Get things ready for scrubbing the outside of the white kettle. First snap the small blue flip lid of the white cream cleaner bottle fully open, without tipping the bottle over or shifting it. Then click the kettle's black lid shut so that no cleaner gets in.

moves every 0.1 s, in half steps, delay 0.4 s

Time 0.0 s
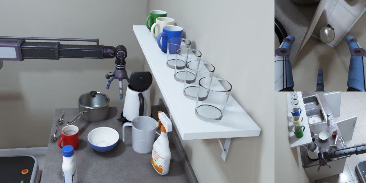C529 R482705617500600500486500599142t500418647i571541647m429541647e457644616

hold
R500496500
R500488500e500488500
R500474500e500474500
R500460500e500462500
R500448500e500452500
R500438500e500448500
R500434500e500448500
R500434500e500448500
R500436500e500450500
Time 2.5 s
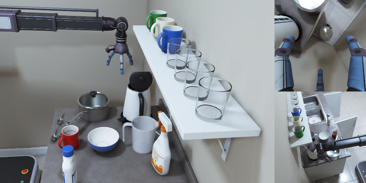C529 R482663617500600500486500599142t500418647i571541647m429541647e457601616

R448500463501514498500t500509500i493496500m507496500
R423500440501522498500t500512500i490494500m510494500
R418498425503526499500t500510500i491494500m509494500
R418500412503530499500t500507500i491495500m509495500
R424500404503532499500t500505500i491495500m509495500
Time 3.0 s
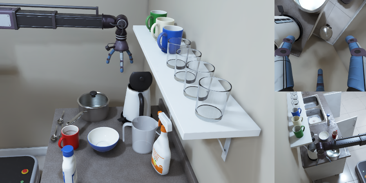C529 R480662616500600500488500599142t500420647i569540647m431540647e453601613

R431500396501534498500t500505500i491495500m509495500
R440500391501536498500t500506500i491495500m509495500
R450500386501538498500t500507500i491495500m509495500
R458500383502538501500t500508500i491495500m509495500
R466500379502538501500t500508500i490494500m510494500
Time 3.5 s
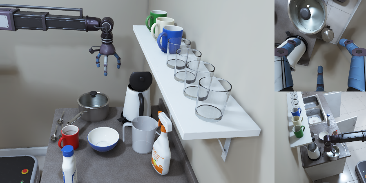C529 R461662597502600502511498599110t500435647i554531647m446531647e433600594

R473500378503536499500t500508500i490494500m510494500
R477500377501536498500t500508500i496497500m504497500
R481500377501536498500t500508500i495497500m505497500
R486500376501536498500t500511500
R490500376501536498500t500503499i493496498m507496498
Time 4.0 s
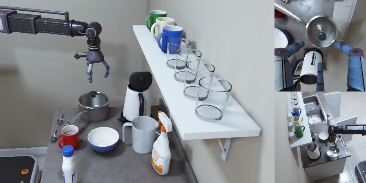C529 R450662569503600503541496591081t500446647i540523647m460523647e423600570

R492500377500536500500t500513497i482490494m518490494
R495500376500534500500t500502500i499500500m501500500
R497500376501534498500t500502501i505503502m495503502
R499500375501534498500t500498501
R499500375501532498500
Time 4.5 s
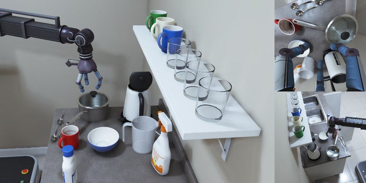C529 R446662540506600503566494575060t500458647i531518646m469518646e419600545

R501500376501532498500i502501500m498501500
R501500376501532498500
R501500376501532498500
R502500374501530498500
R499500375501530498500
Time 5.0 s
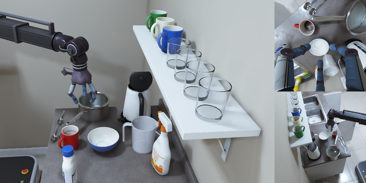C529 R446662510507600502583493555059t500462647i532519647m467519647e419600519

R499500375501530498500
R497500376501530498500
R494500377501530498500
R491500380501530498500
R491500391501528498500
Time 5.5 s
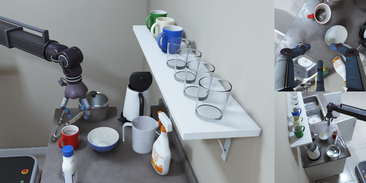C529 R446662481509600501594491531061t500462647i533519647m467519647e420600492

R490500406501524498500
R491500430501518498500
R491500451501512498500
R493500469501508498500
R495500479
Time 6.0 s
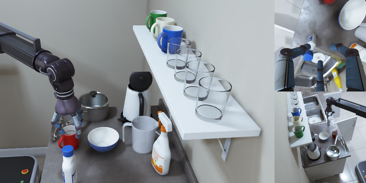C529 R444662453511599500599489508061t500462647i533519647m467519647e419600468

R498500489500502500500
R500500494500502500500
hold
hold
hold
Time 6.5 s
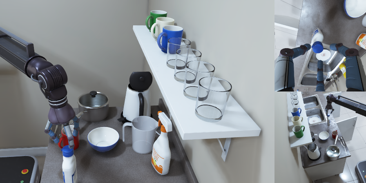C529 R443661443512599500599488500061t500462647i533519647m467519647e417600461

R497500497
R493500495
R493500495
R495500496
hold
hold
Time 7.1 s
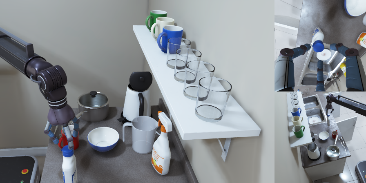C529 R442661442512599500599488499061t500462647i533519647m467519647e417600460

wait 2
R500502500
R500510500e500510500
R500526500e500526500
R500542500e500540500
R500550500e500550500
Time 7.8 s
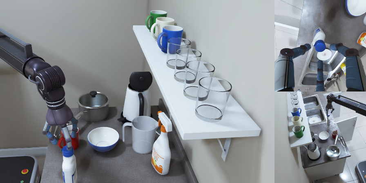C529 R441662442512599500599488499061t500462647i533519647m467519647e416601459

R500544500e500544500
R500526500e500526500
hold
hold
R497496501500500494500
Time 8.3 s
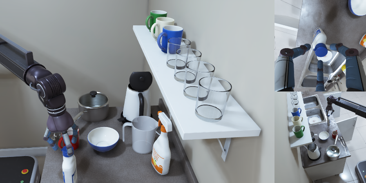C529 R441670442512599500599488499061t500462647i533519647m467519647e416609459

R497496501501500487500
R496496500500500489500
R498498499
hold
hold
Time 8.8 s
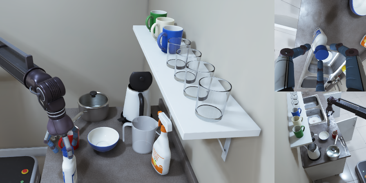C529 R441671442516599500599484499061t500462647i533519647m467519647e414610460

hold
Rt500503500i497498500m503498500
Rt500505500i495497500m505497500
Rt500505500
Rt500505500i495497500m505497500
Rt500505500i495497500m505497500
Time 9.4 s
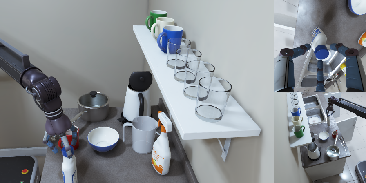C529 R441671442518598500598482499060t500462647i533519647m467519647e413610460

Rt500505500i495497500m505497500
Rt500505500i495497500m505497500
Rt500505500i499500500m501500500
Rt500505500
Rt500505500i500500499
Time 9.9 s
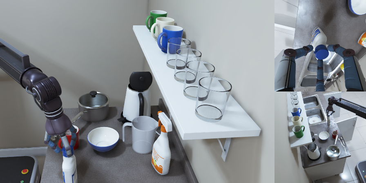C529 R441671442518598500598482499043t500471647i526515647m475515647e413610460

Rt500504498i492495497m508495497
Rt500515493i477486489m523487489
Rt500525486i465480478m534480478
Rt500529483i462479474m537480474
Rm536481475
Rt500527485i462482475m536483476
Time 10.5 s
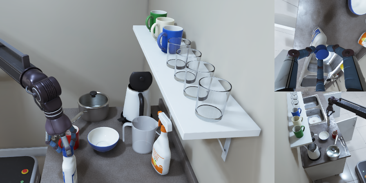C529 R441671442518598500598482499036t500477646i524513646m476513646e413610460

hold
Rt500526485
hold
hold
Rt500521489i468486482m531486482
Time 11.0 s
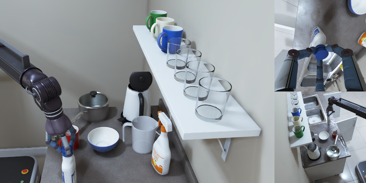C529 R441671442518598500598482499032t500479645i524512646m477511646e413610460

Rt500515493i474490488m524490489
Rt500509496i481495493m517494493
Rt500506497i485497495m514496495
Rt500504498i488498496m511498496
Rt500502499i490498497m509499497
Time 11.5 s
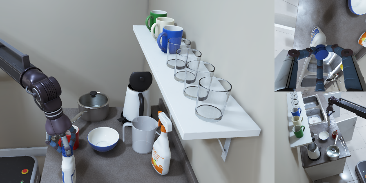C529 R441671442518598500598482499033t500479645i524512646m477512646e413610460

Rt500501500i491499498m508499498
Rt500500501i493499498m507500498
R500494500m506500499
R500488500i494499499m505500499
R502486501
